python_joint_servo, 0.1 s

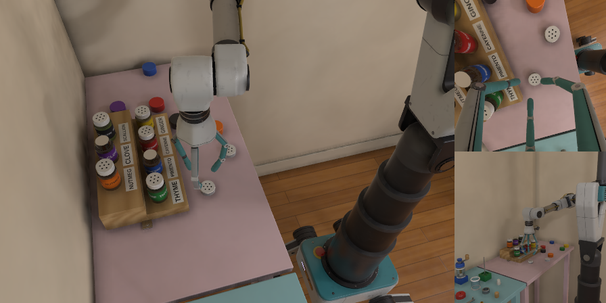R joints 78 43 -99 120 73 -80 -53, 479 -119 75, 0 0 -100, -67 74 0, 52, tips 0 -32 199, 29 16 200, -27 16 199. Torso joints 465. Base. Camera 528 386 796, -14 -60 -79, -97 22 0
arm.servo_j([1.363, 0.748, -1.720, 2.102, 1.282, -1.404, -0.919])
arm.gripper.move(0.052)
arm.move_thumb(0.000, -0.032, 0.199)
arm.move_index(0.029, 0.016, 0.200)
arm.move_middle(-0.027, 0.016, 0.199)
torso.move(0.465)
base.move(0.000, 0.000, 0.000)

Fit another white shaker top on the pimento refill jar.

arm.servo_j([1.303, 0.744, -1.757, 2.099, 1.205, -1.361, -0.897])
